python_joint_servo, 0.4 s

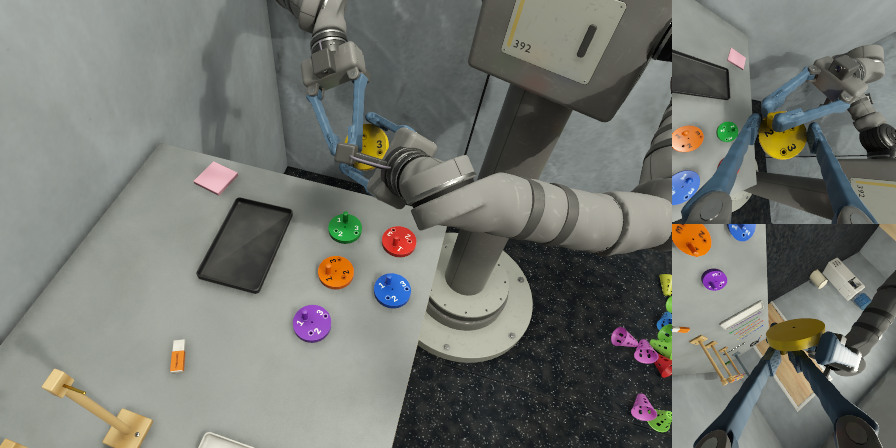R joints 56 66 -47 129 -120 50 -148, 545 -146 334, 61 67 -41, -49 73 47, 11. L joints 78 11 -62 67 -86 100 -46, 520 -129 329, -44 -76 -49, -75 1 66, 73. Camera 982 185 873, -46 -37 -80, -62 78 -1
right.servo_j([0.982, 1.144, -0.816, 2.247, -2.089, 0.871, -2.585])
right.gripper.move(0.011)
left.servo_j([1.369, 0.192, -1.085, 1.169, -1.502, 1.737, -0.803])
left.gripper.move(0.073)

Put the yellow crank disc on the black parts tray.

right.servo_j([0.984, 1.162, -0.807, 2.253, -2.065, 0.869, -2.593])
right.gripper.move(0.025)
left.servo_j([1.369, 0.191, -1.085, 1.169, -1.502, 1.736, -0.803])
left.gripper.move(0.061)
